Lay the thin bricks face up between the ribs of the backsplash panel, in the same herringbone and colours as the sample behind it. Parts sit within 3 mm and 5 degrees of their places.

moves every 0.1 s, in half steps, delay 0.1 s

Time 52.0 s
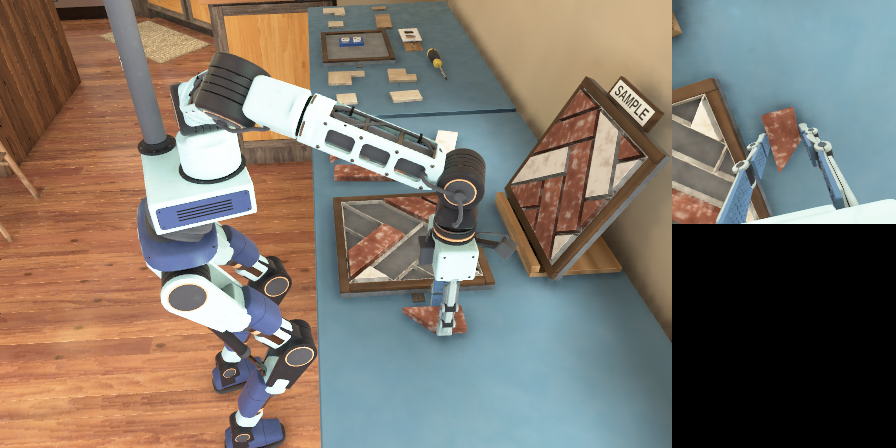C540 R538683408499600501504501400051e457588432

hold
hold
R498480500
R496460506e495472514
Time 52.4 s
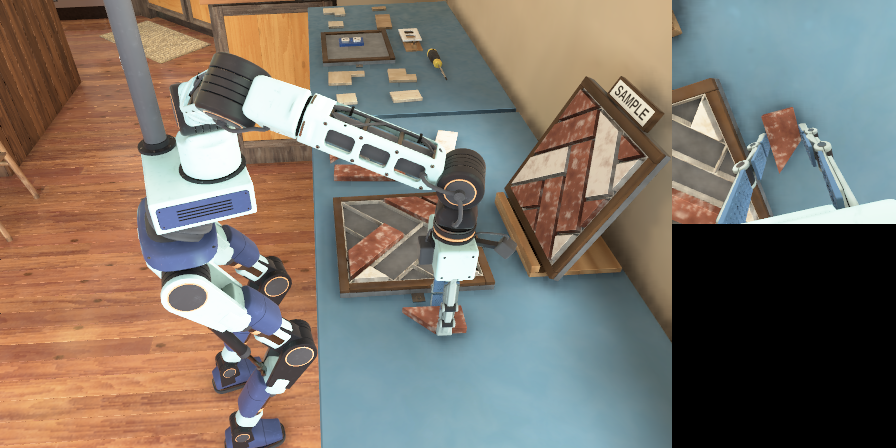C540 R538683409499600501504501400051e457588432

R484440531500508500500e479448523
R469436560500516500500
R452450587500528500500
R443472603500536502500
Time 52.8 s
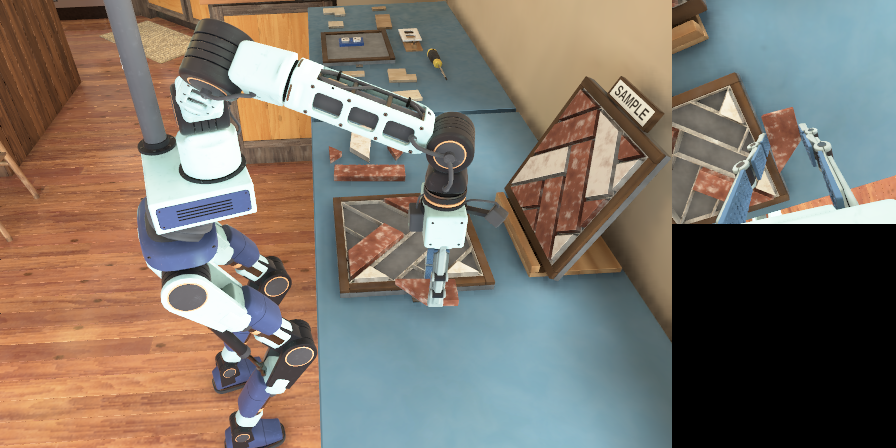C540 R534671417500600500495500400051e452578437

R438488613502540502500
R438496615502540502500
R436500615502542502500e466432574
R440502613502540500500e470436582
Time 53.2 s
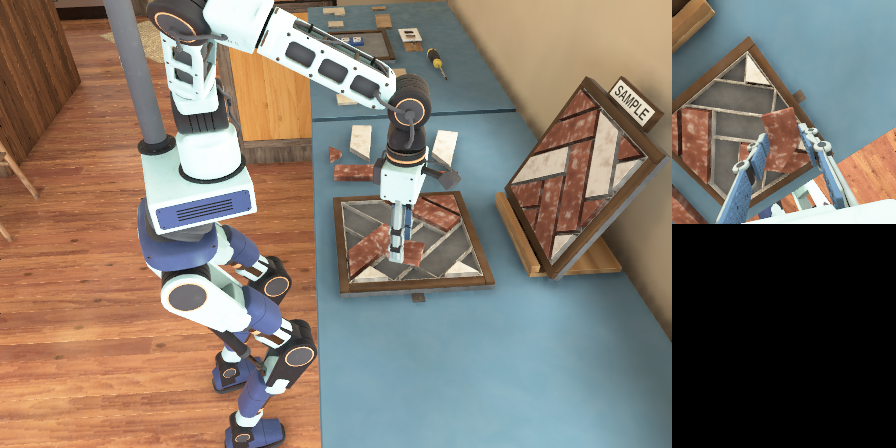C540 R520668441500600500466500406051e442561449

R440504613502540500500
R441506607502538502500
R451510591502530502500
R462514572502522500500
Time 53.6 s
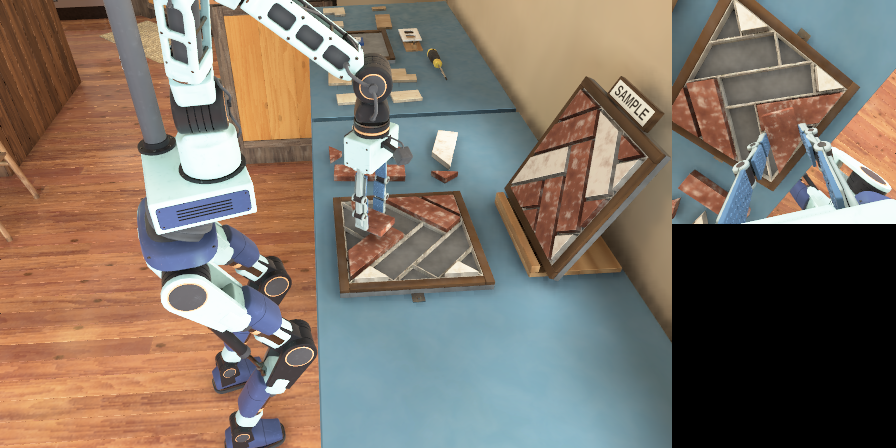C540 R508669465500600500440500420051e436549467

R476516547502512500500
R489516525502504500500
R497510510
hold
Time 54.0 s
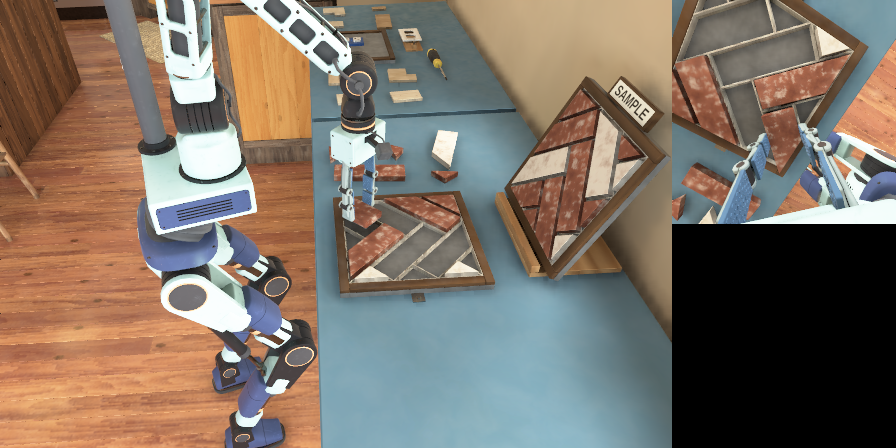C540 R503673474500600501434501425051e435545475

R500500500
R500500500
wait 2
R500510500500502500500
R498522500
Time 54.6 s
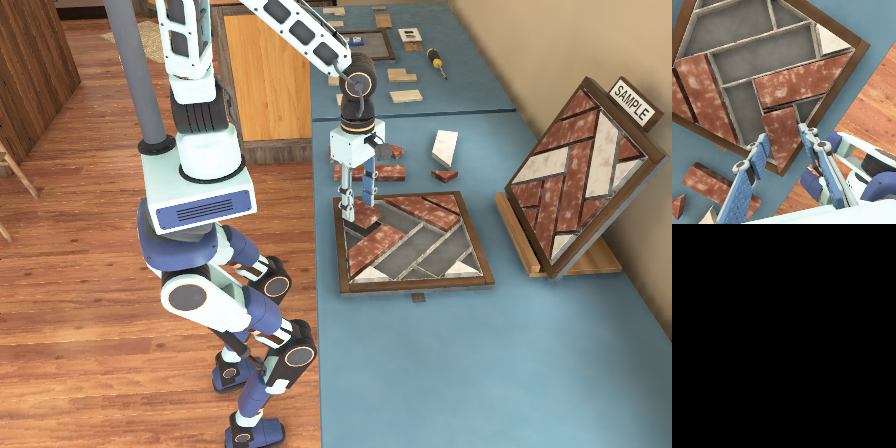C540 R503673474500600501434501425051e435545474

R498524500
R500520500
R500516500
R500512500
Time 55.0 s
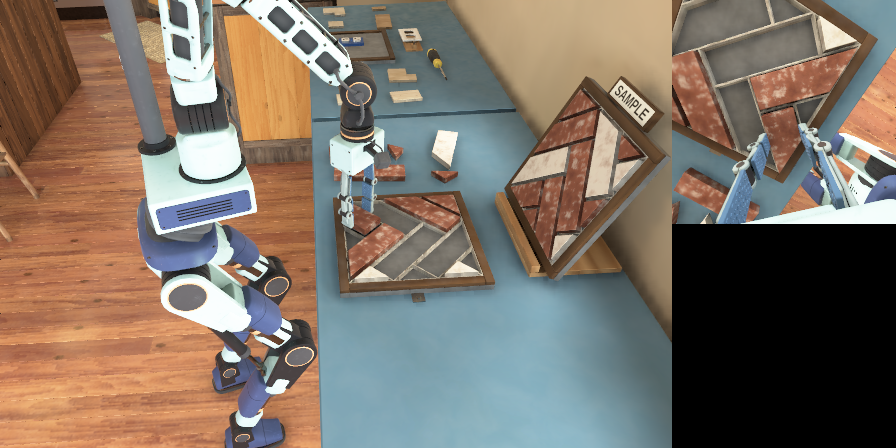C540 R503677474500600501434501425051e438547471

hold
hold
R500500500
hold
R500500500500500502510
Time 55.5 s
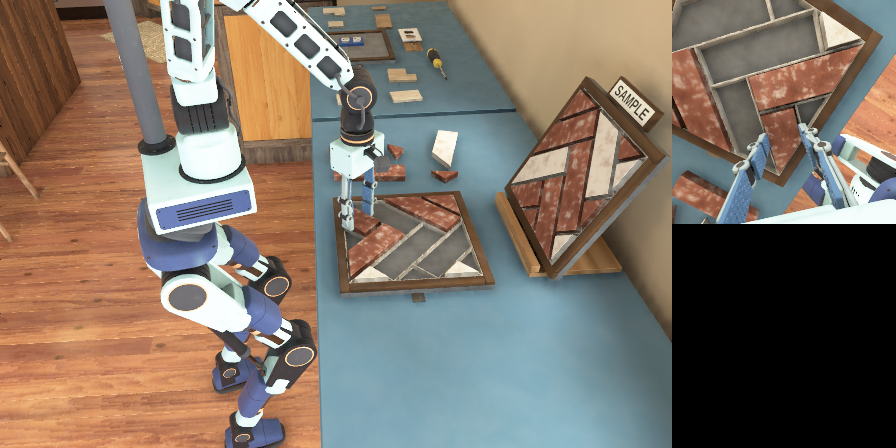C540 R503679474500600501434501425051e439548470

R500500500500500502508
R500500500500500500500
hold
R500500500
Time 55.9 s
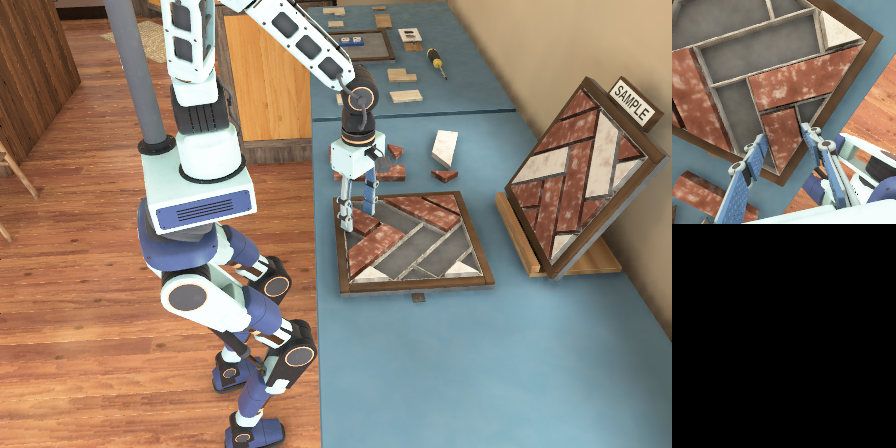C540 R503679474499600501434501425059e439548470

hold
hold
hold
R498476506
R497456518500502500481e476478547
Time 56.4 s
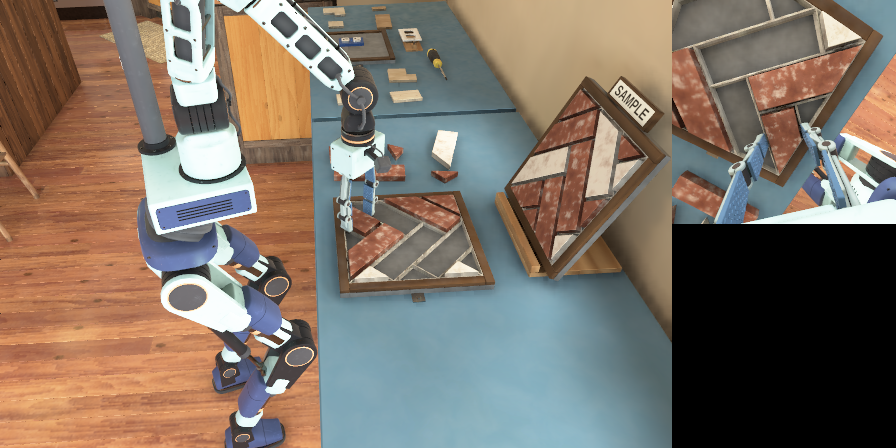C540 R503679474499600501434501425059e439548470

R491454553500510500500
R487464591500520500500
R484480613500530502500
R482492621500538502500
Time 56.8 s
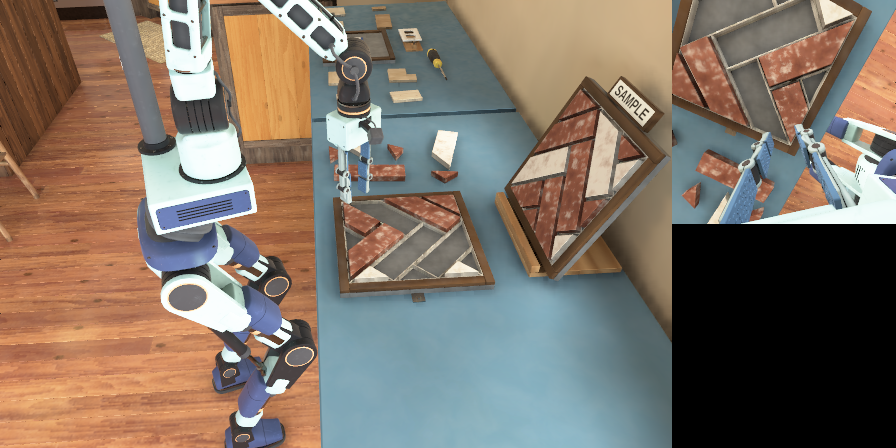C540 R501670488500600501426500433040e434542484

R482498623500544500500
R480500625502546500500
R480502625502544500500
R482502623502544500500e518502503
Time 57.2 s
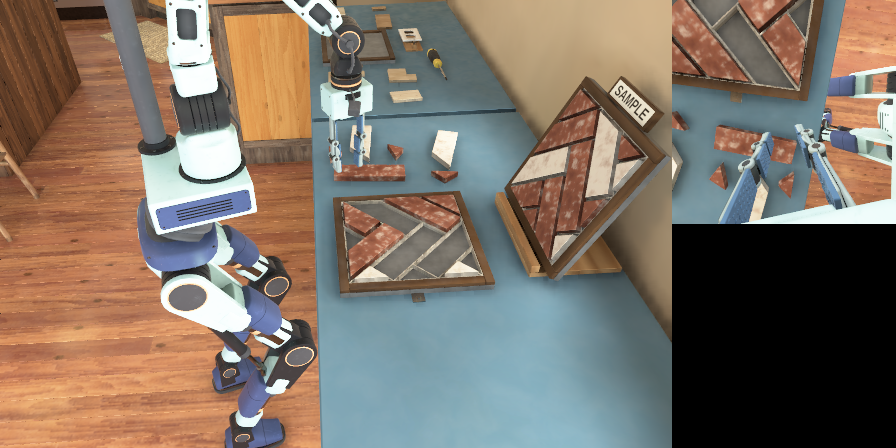C540 R497669514500600500408500460040e433540499

R484504619502544500500e536506490
R484508613504540500500e553510487
R487516595504532500500e560512491
R492520573502522500500e558514497
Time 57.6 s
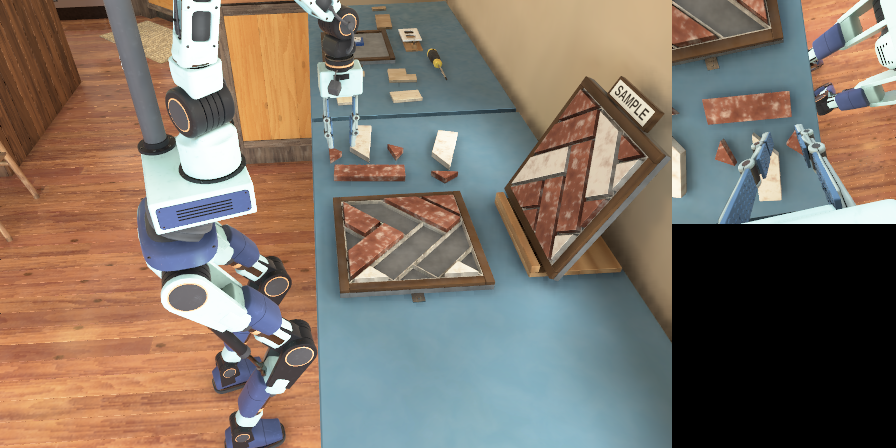C540 R494670539500600500401500489040e440541499

R494522544502512500500e546514500
R499520522502506500500e530510500
R500512506
R500506502
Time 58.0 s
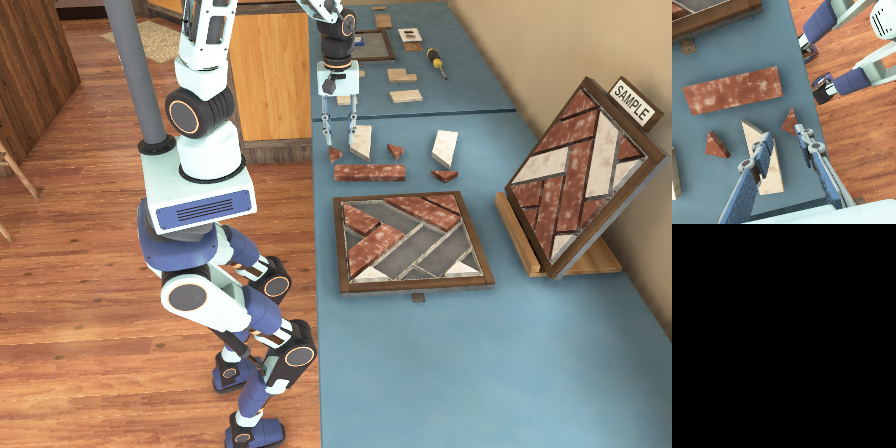C540 R492675547499600500400499498040e450544499

hold
hold
hold
R492504496500496500500
R484510493500494500500
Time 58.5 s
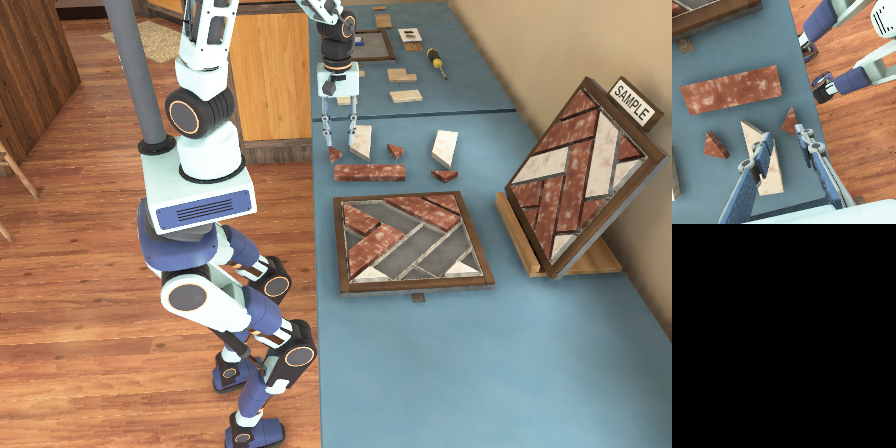C540 R492675547499600500400499497040e450544499

R484514495500494500500
R490516497
R498520498
R500522500
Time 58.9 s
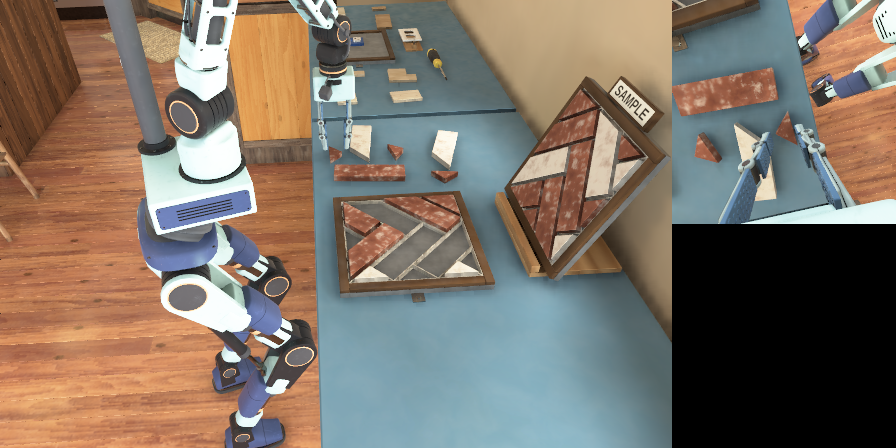C540 R490678546499600501400499494040e450544499

R500518500
R500508500
R500502500
hold
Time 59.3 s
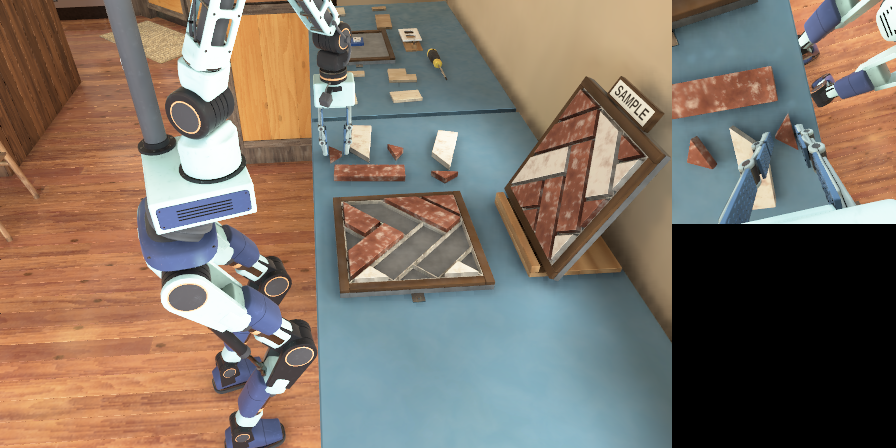C540 R489681546499600500400499494040e454545498

R500500500500498500481
hold
hold
hold
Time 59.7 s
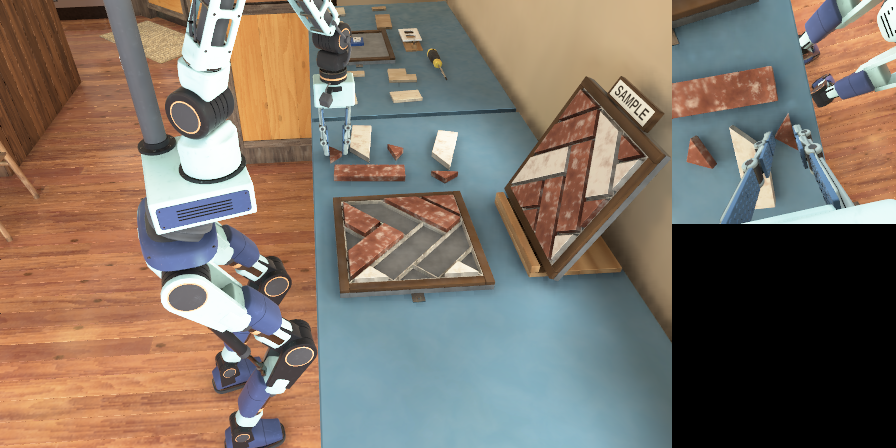C540 R489681546499600500400499493032e454545498

hold
hold
hold
hold
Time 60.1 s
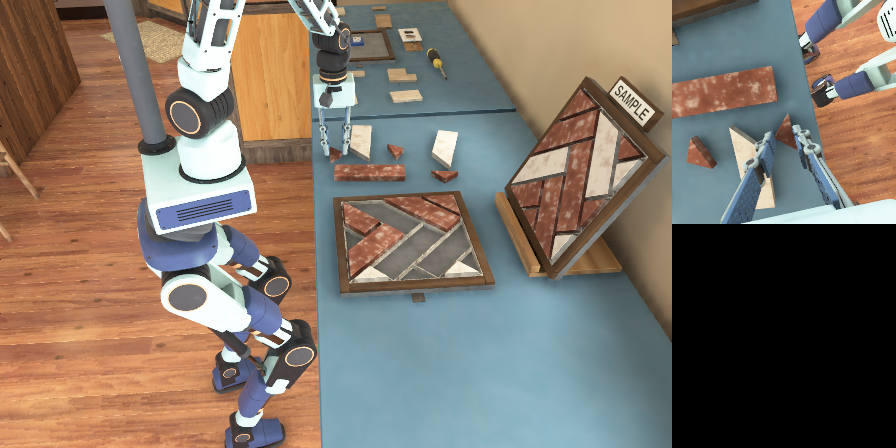C540 R489681546499600500400499493031e454545498

R500482500
R502462494
R512446469
R525442441
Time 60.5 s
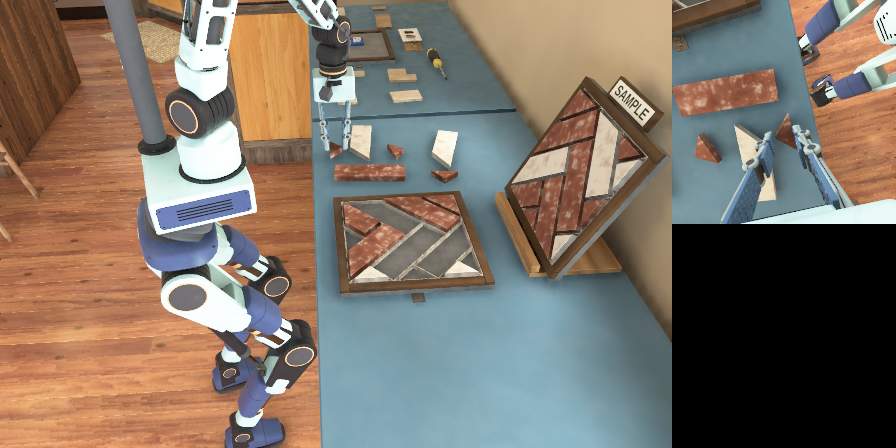C540 R490676545500600501400500493031e450544498

R537458410
R544480390e472496493
R542494378498500502500e489500485
R530500374e493500482
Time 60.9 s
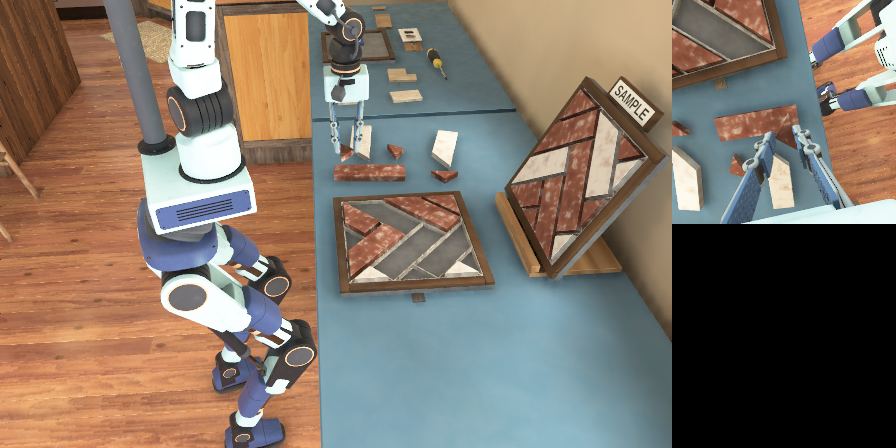C540 R498668525499600501400499493031e437541498

R519500371
R511500367
R505500370
R499500370
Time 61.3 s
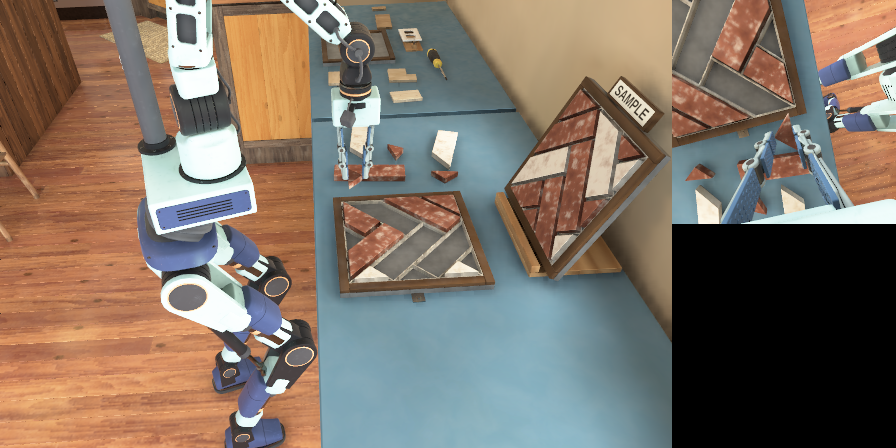C540 R502668497499600501400499493031e435541493

R497500370498502500500e496506460
R496504380e500510454
R497508398498500500500e501512450
R498512416e504514454
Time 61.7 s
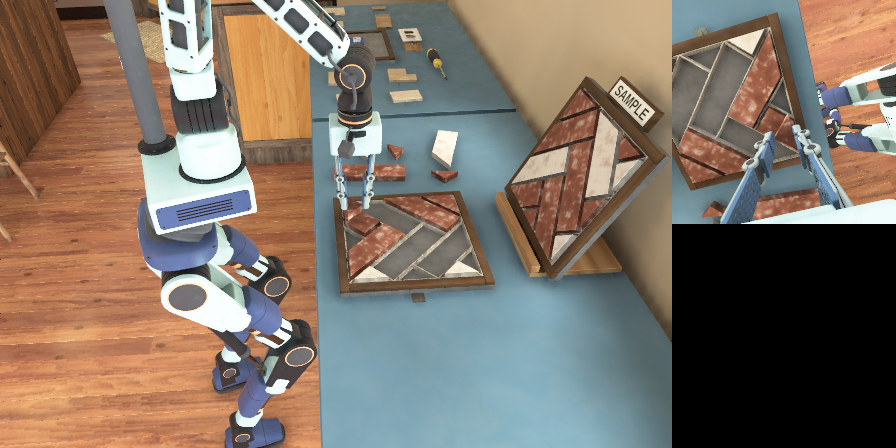C540 R501669470499600502400499494031e434543484

R499516446e506512466
R501518472
R499512490
hold
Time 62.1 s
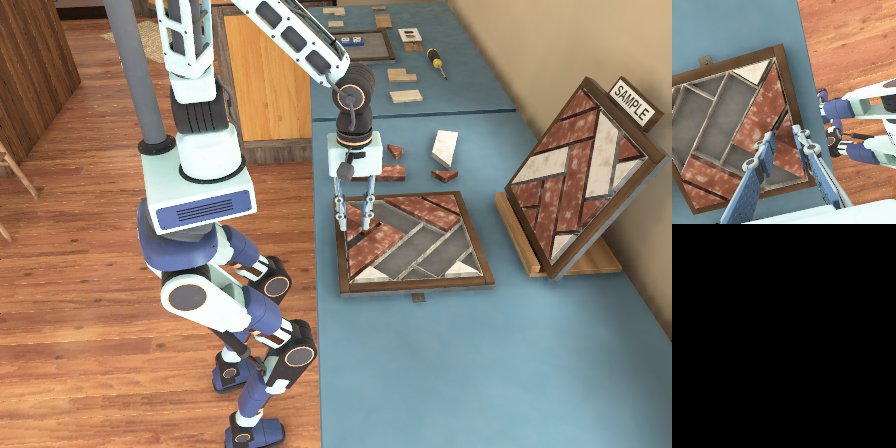C540 R501672460499600501400499494031e435545475

R500500500
hold
hold
R500510502
R502518502500500498500
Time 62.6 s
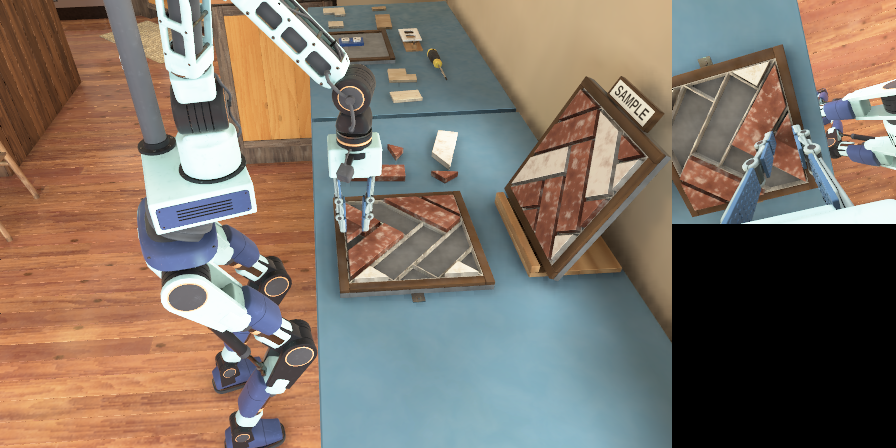C540 R500673460499600501400499494031e435545475

R502520500
R500516500
R500512500
R500508500
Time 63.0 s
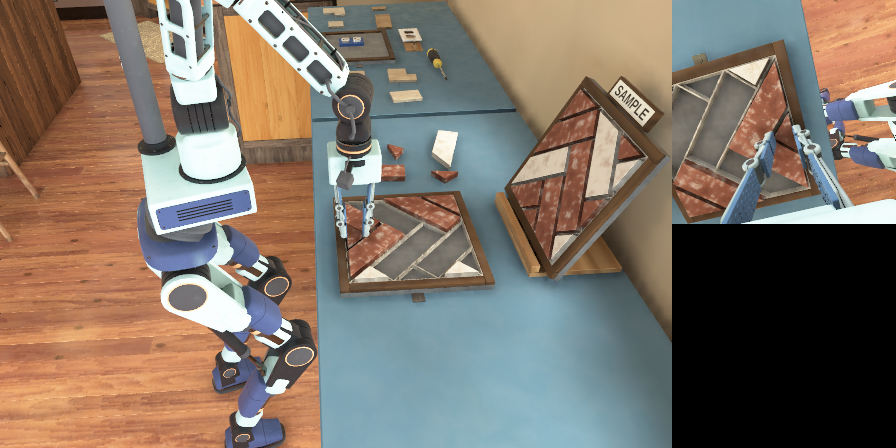C540 R501677460500600501400500493031e437547472

R500504500
hold
hold
R500500500500500500510
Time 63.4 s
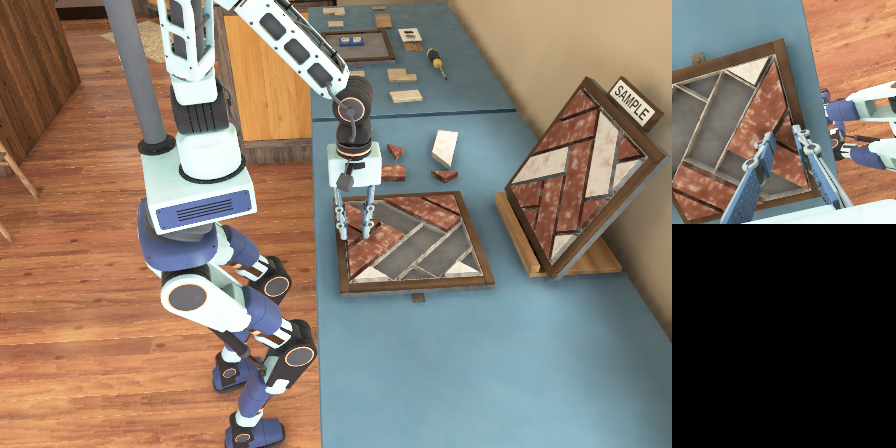C540 R501678460500600501400500494031e437547471

R500500500500500500508
hold
hold
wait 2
R503478512
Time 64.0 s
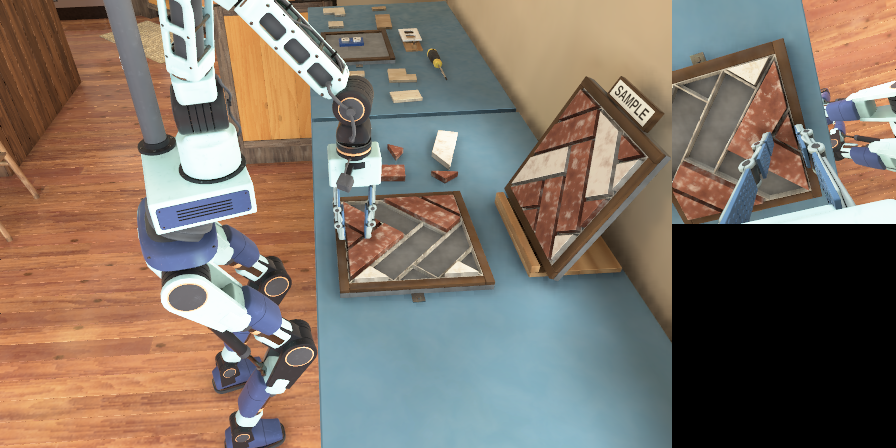C540 R501678460500600501400500494039e437547471

R507458528500500500505
R519458563500498500500
R531472597500494500500
R536486614500492502500
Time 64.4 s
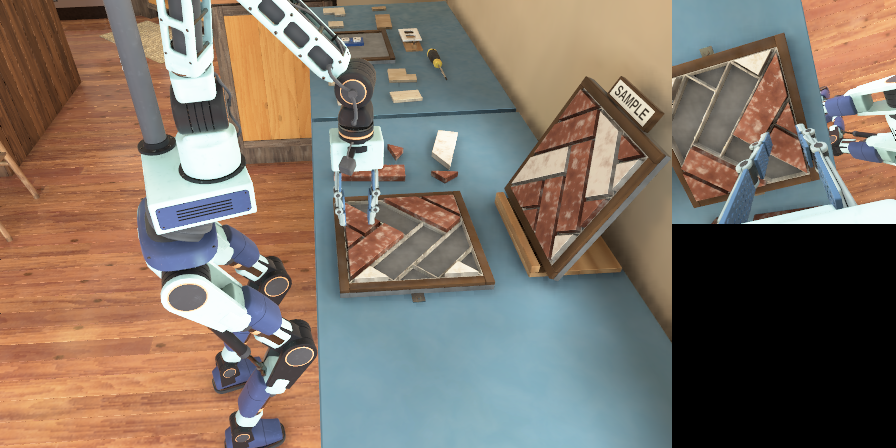C540 R503671467500600501400500493044e436544478

R536492620502490502500e533500520
R538498624502490500500
R538500624500490498500
R538500624502490500500
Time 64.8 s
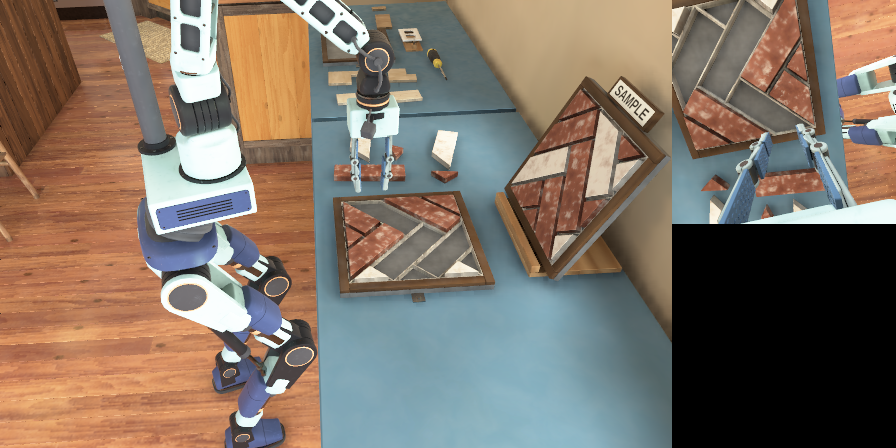C540 R511669492499600500401499486044e442544483

R538500622502490500500
R540500620502490500500
R538500624502490498500
R538504620502490498500e572528532
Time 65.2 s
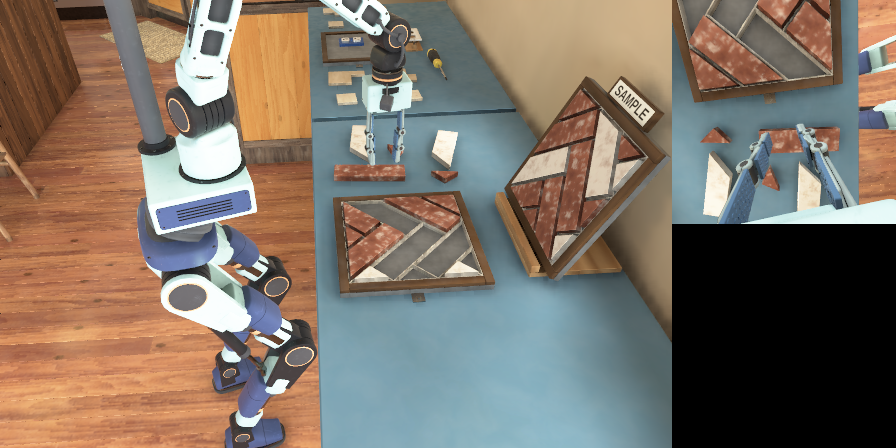C540 R520669519499600500402499479044e457549484

R536508614502490500500e576536530
R531516595e573542520
R524524571502496498500e563542511
R514524543e544534502
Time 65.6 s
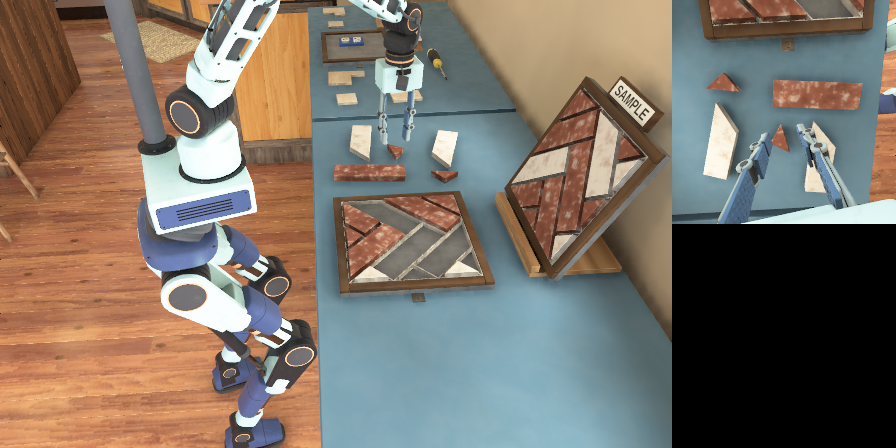C540 R527671542498600499404498473044e473557490

R505522520e526522497
R502514506e512512495
hold
R500500500500500500500
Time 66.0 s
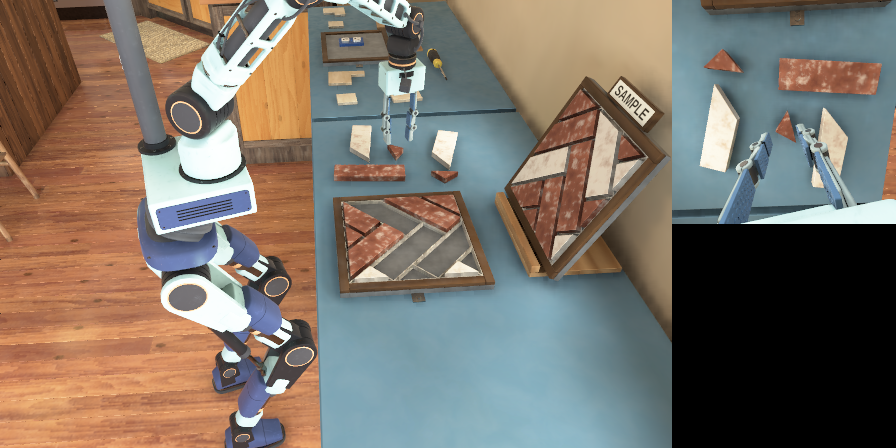C540 R529676549499600500404499472044e480562490

hold
hold
hold
R500514498
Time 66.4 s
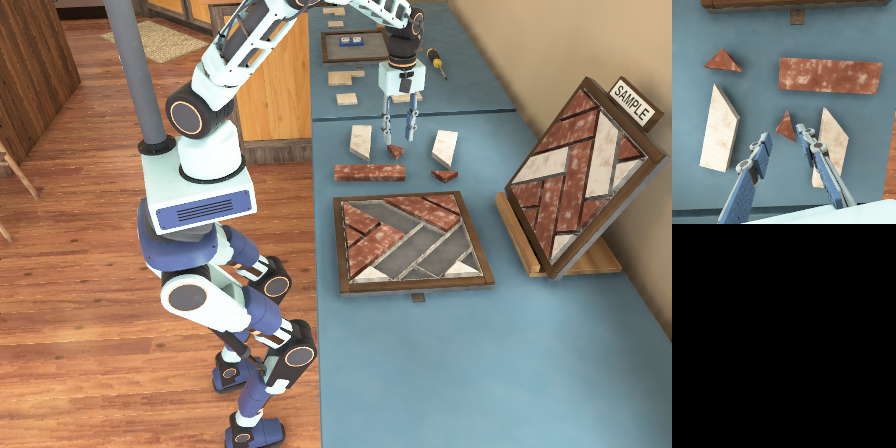C540 R529676549499600500404499472044e480562490

R500526498
R500530498
R500526500e516516493
R500518500e515516489
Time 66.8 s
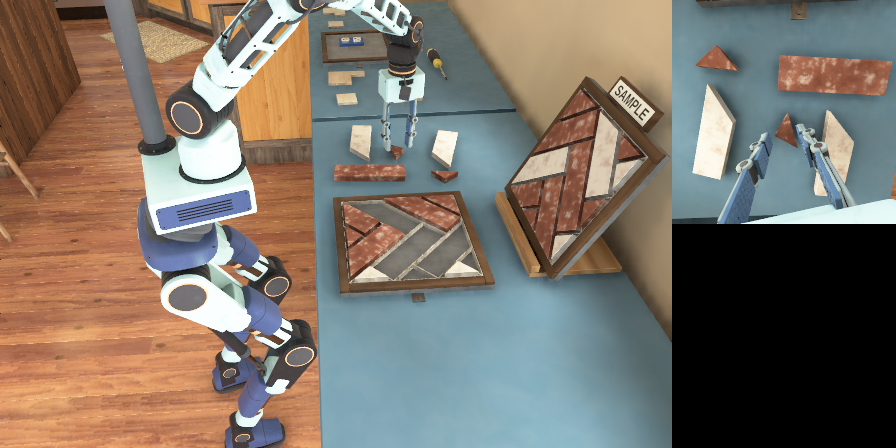C540 R529681549499600500404499472044e482564490

R500508500e511512489
hold
R500500500
hold
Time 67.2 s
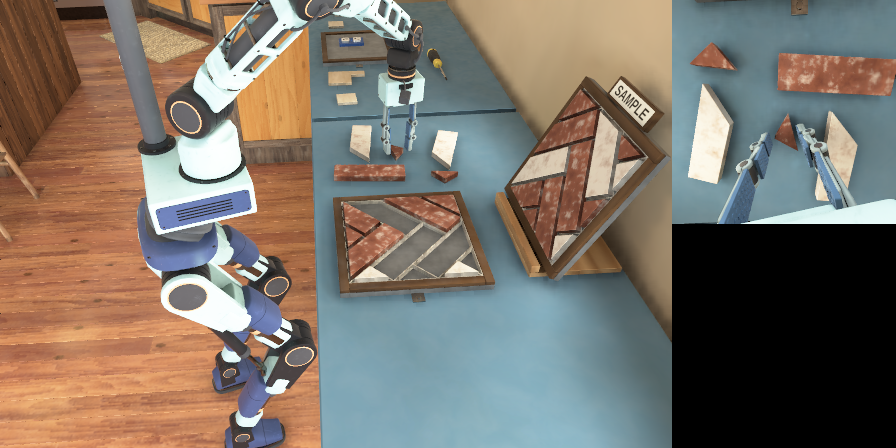C540 R529682549499600500404499472044e485566488

R500500500500500500476
hold
hold
hold
hold
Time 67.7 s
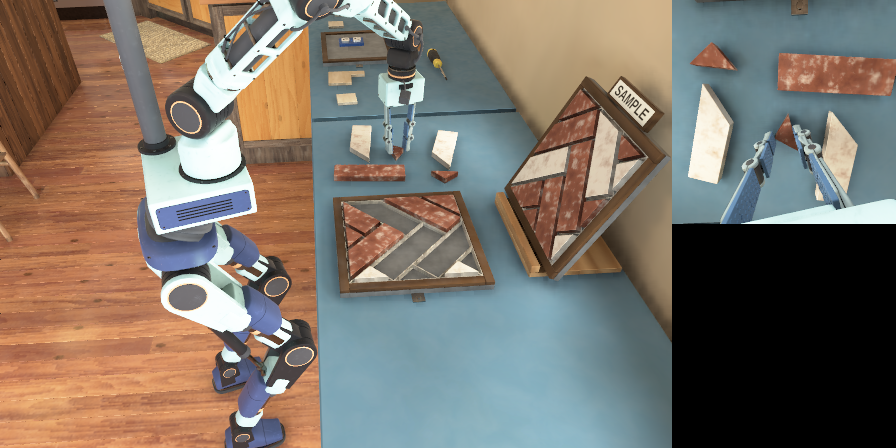C540 R529682549499600500404499472032e484566488

hold
hold
hold
R500482498
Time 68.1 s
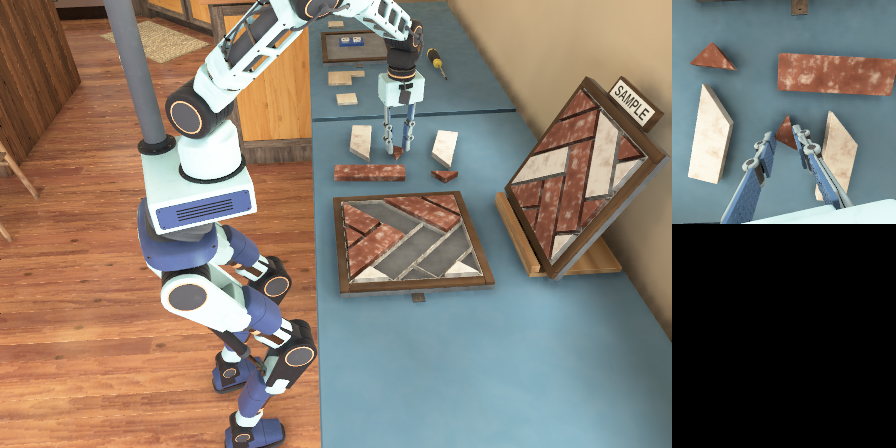C540 R529682549499600500404499472031e484566488

R500464492
R498450464500496500500
R499448432500488500500
R501460402500472502500
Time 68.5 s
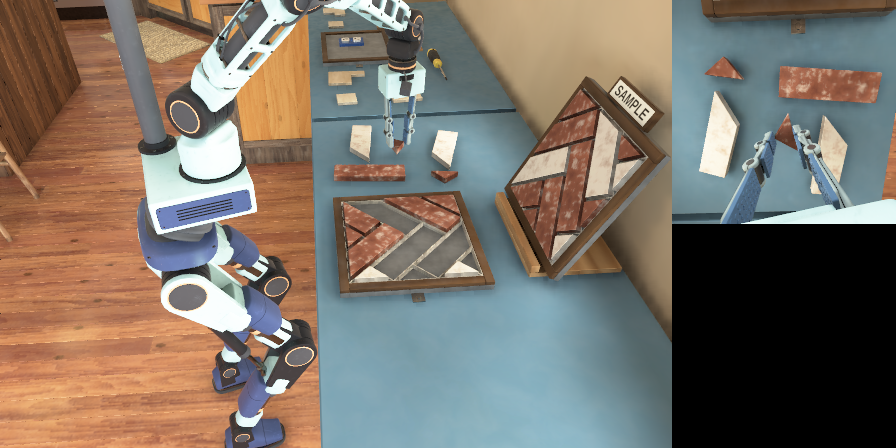C540 R529674543500600500405500469031e480563485

R502476384498460502500
R502490376498456502500
R500498374500454502500
R500502374500452502500
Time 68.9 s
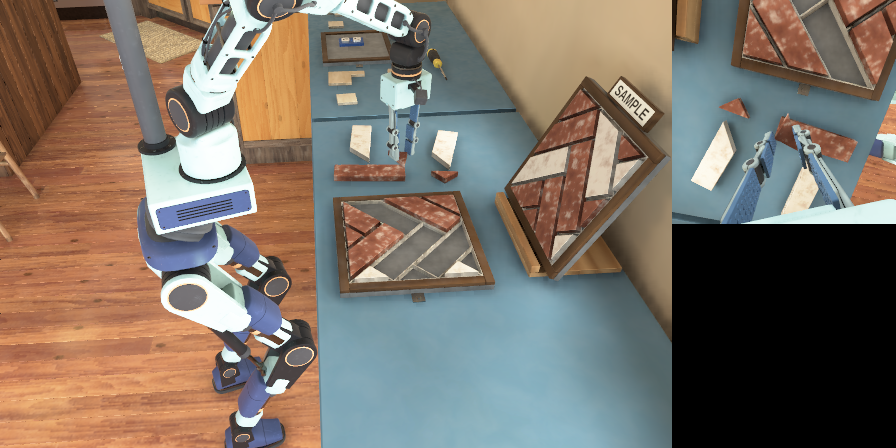C540 R529669519499600501418500443031e469560470

R501502372498450502500
R502500374498452500500
R501500372498452500500
R500500374500452500500e458536432
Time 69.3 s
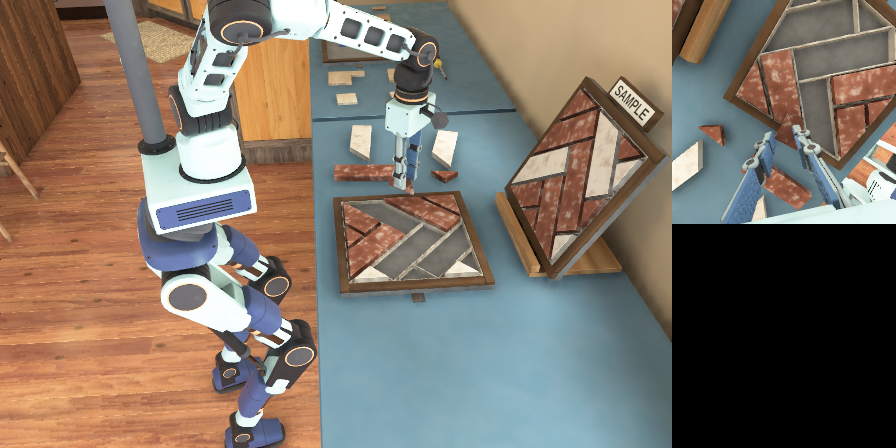C540 R529669491499600501443500418031e459564454

R500500376500452502500
R502500376498452502500
R502500374498452500500
R502502380500454500500
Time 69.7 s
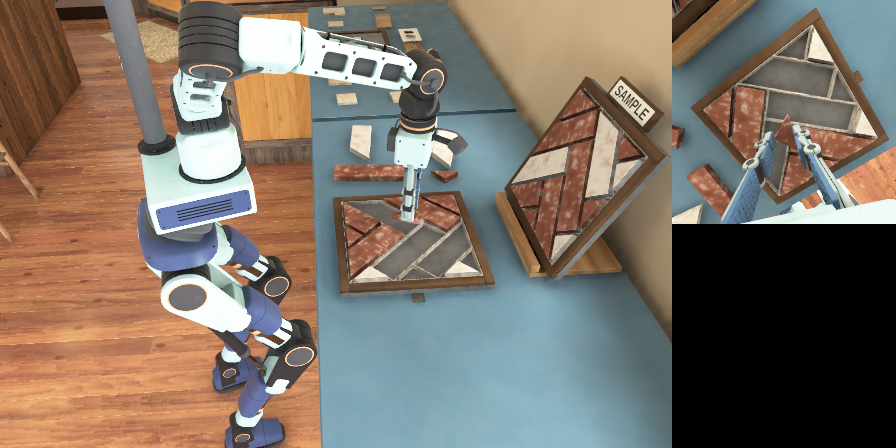C540 R529670464498600501476500403031e450573440

R500504384500458500500
R501508402498468500500
R500512424498480500500
R502516452498490500500
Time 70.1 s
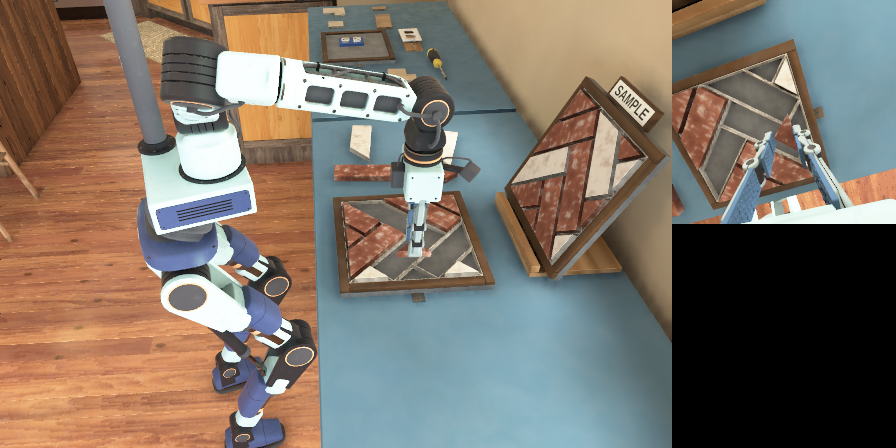C540 R529671441499600501503501400031e444581432

R501516474
R500510492
R500504498
R500500500500498500500
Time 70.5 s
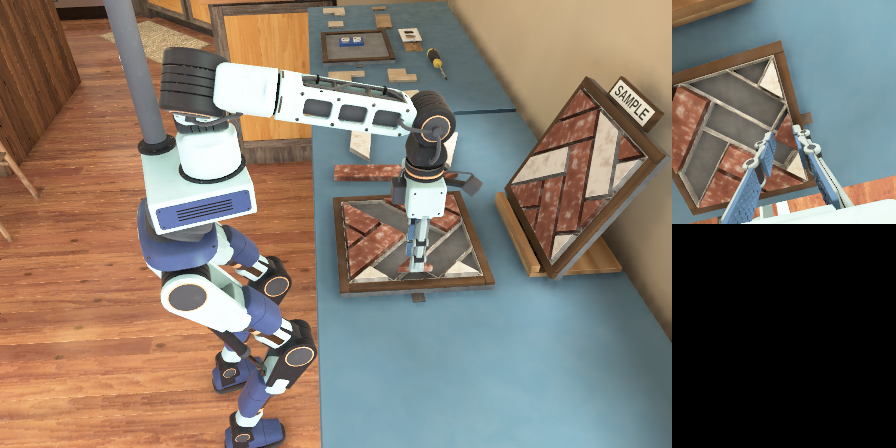C540 R529674435498600500506500400031e444584430

hold
hold
hold
R504510502500500498500
R506520504
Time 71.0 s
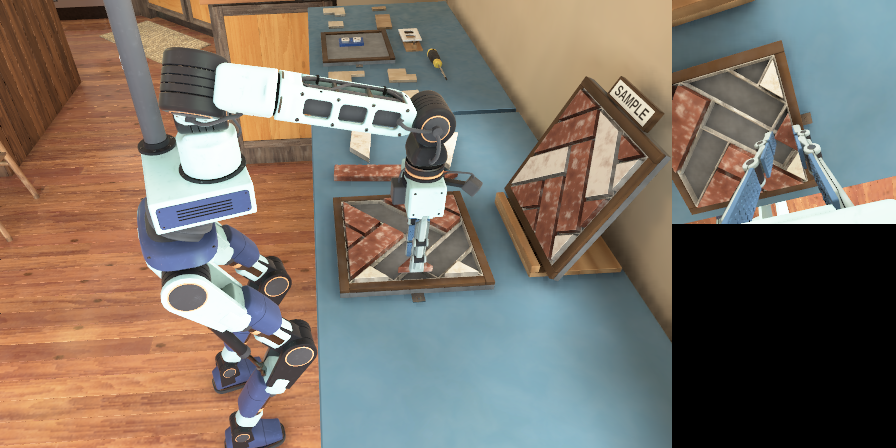C540 R529674435498600500507500400031e444584430

R504522504
R500520502
R500516500
R500514500
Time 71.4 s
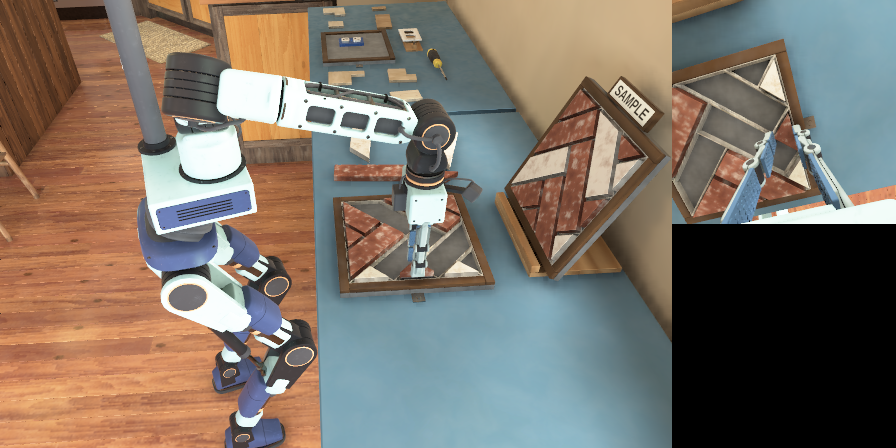C540 R530678436499600500507500400031e445585429

hold
hold
hold
R500502500500498500510
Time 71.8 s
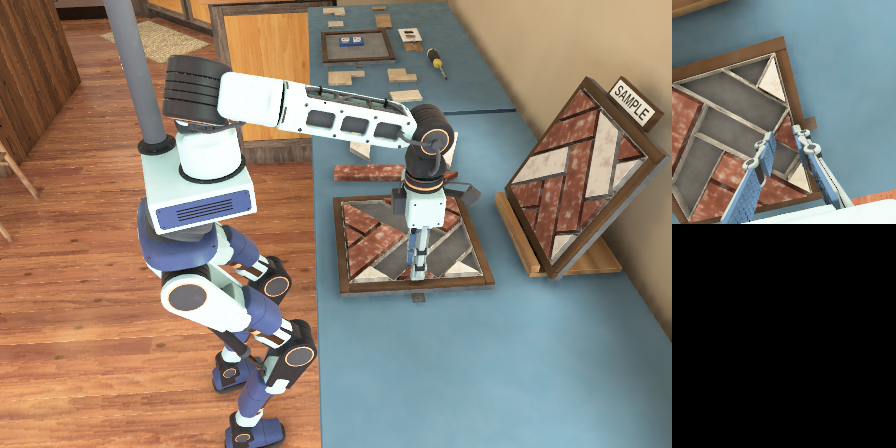C540 R530680436499600500507500400031e445586429

R500502500500498500508
hold
hold
hold
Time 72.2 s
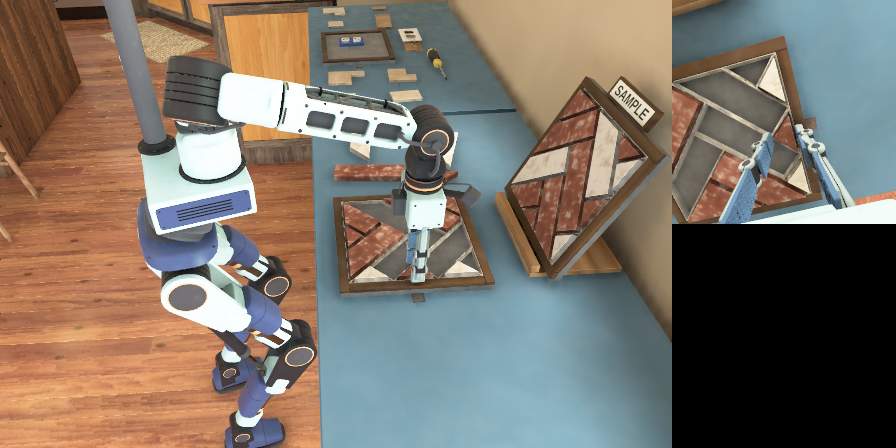C540 R530680436500600500507500400039e445586429

hold
R500474504e496496502
R505450518500502500525
R513448555500512500500
R523462595500524500500
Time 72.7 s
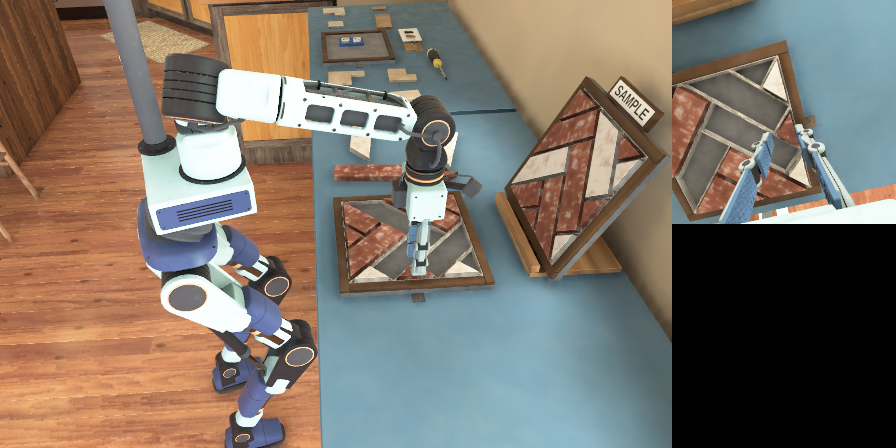C540 R530675438500600500507500400039e445585429

R530478619500542500500
R533488627500556500500
R533496629502564500500
R533500627502566500500
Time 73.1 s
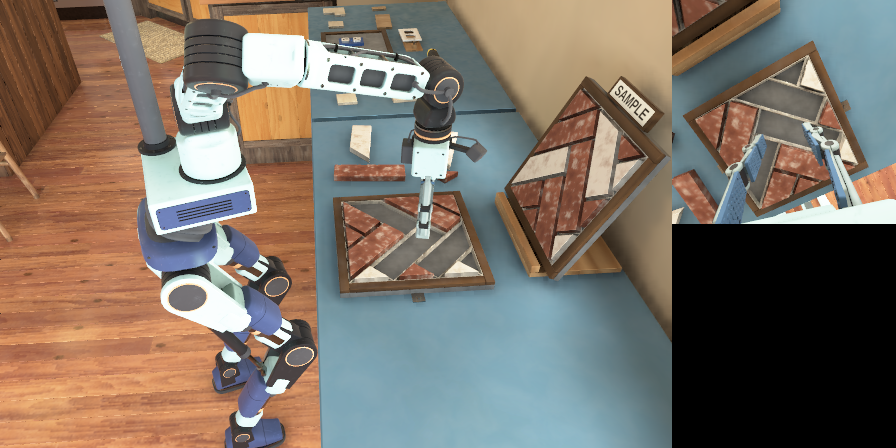C540 R536669461500600500478500402064e454576439

R532500625500566500500
R533500629500568500500
R533498629502568498500
R533498627502566498500
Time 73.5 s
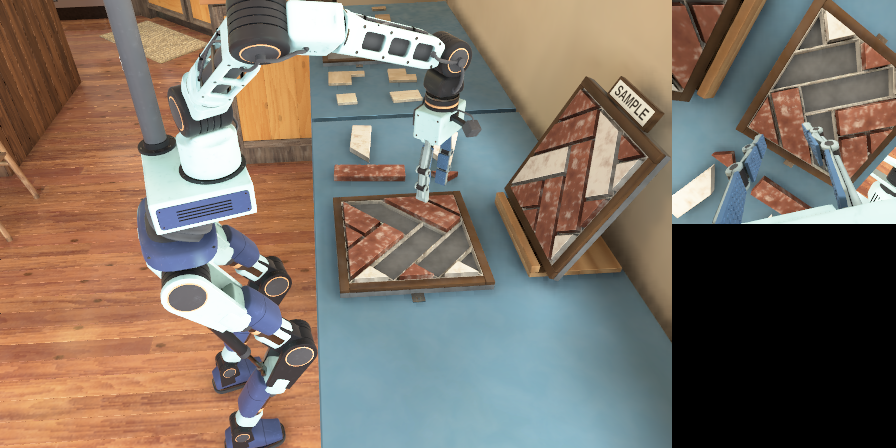C540 R543669488499600500434499425064e468571454

R531498627502566498500
R531500629500566500500
R531500627500566500500
R533500627502566498500
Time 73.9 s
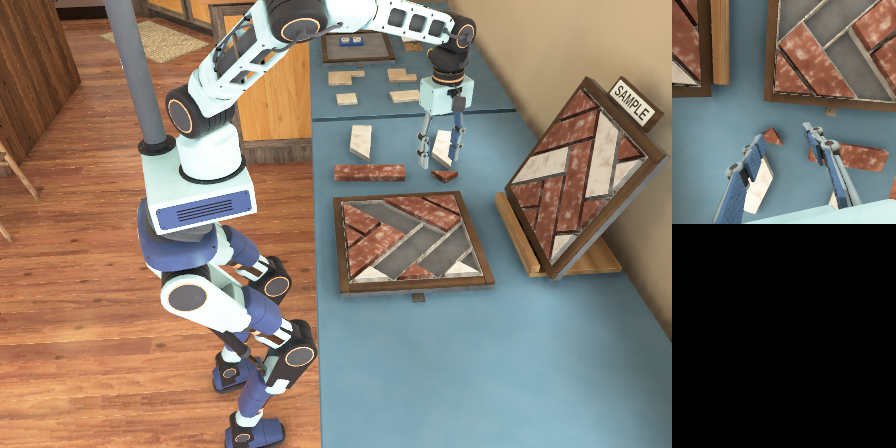C540 R550669515499600500406499465064e480569471

R530502625502566498500
R528508619500560498500e552536569
R525518601500546498500e547544556
R520526575502530498500e533534548
